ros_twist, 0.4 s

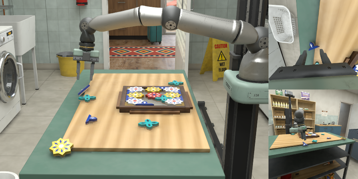R 18 -743 74, 16 -9 -98, -16 98 -12, 46. Camera 1588 -478 529, -95 -3 -31, -3 100 -1

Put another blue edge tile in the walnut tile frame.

twist: {linear: {x: -0.008, y: -0.001, z: -0.002}, angular: {x: 0.11, y: -0.26, z: -0.63}}
gripper: {position: 0.046}
